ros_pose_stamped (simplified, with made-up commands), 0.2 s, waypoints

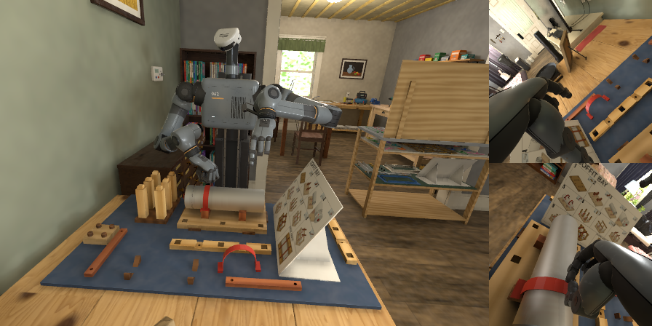R 417 -42 883, -1 0 -100, 22 97 0, 0, tips 16 40 107, 24 50 108, 6 44 68, -13 41 60. L 540 160 1057, -1 1 -100, -99 10 1, 71, tips 17 13 122, 29 -106 123, 6 -44 76, -13 -40 71. Base. Camera 1332 159 1322, -94 -5 -34, -7 100 5
right_pose: {position: {x: 0.4166, y: -0.0420, z: 0.8826}, orientation: {x: -0.112, y: -0.994, z: 0.002, w: 0.003}}
right_gripper: {position: 0.0000}
right_thumb: {thumb_x: 0.0158, thumb_y: 0.0398, thumb_z: 0.1067}
right_index: {index_x: 0.0242, index_y: 0.0505, index_z: 0.1084}
right_middle: {middle_x: 0.0056, middle_y: 0.0445, middle_z: 0.0679}
right_ring: {ring_x: -0.0133, ring_y: 0.0413, ring_z: 0.0603}
left_pose: {position: {x: 0.5396, y: 0.1598, z: 1.0568}, orientation: {x: -0.671, y: 0.742, z: 0.004, w: 0.000}}
left_gripper: {position: 0.0712}
left_thumb: {thumb_x: 0.0170, thumb_y: 0.0127, thumb_z: 0.1217}
left_index: {index_x: 0.0290, index_y: -0.1056, index_z: 0.1232}
left_middle: {middle_x: 0.0056, middle_y: -0.0444, middle_z: 0.0758}
left_ring: {ring_x: -0.0130, ring_y: -0.0401, ring_z: 0.0707}
base: {forward: 0.0000, left: 0.0000, turn_left: 0.000}

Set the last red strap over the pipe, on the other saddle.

right_pose: {position: {x: 0.4167, y: -0.0420, z: 0.8865}, orientation: {x: -0.112, y: -0.994, z: 0.003, w: -0.002}}
right_thumb: {thumb_x: 0.0167, thumb_y: 0.0411, thumb_z: 0.1065}
right_index: {index_x: 0.0241, index_y: 0.0495, index_z: 0.1081}
right_middle: {middle_x: 0.0056, middle_y: 0.0435, middle_z: 0.0689}
right_ring: {ring_x: -0.0134, ring_y: 0.0414, ring_z: 0.0608}
left_pose: {position: {x: 0.5442, y: 0.1589, z: 1.0532}, orientation: {x: -0.671, y: 0.742, z: 0.004, w: 0.000}}
left_gripper: {position: 0.0551}
left_thumb: {thumb_x: 0.0170, thumb_y: -0.0004, thumb_z: 0.1233}
left_index: {index_x: 0.0280, index_y: -0.0930, index_z: 0.1252}
left_middle: {middle_x: 0.0056, middle_y: -0.0441, middle_z: 0.0750}
left_ring: {ring_x: -0.0126, ring_y: -0.0398, ring_z: 0.0680}
base: {forward: 0.0001, left: 0.0000, turn_left: 0.000}
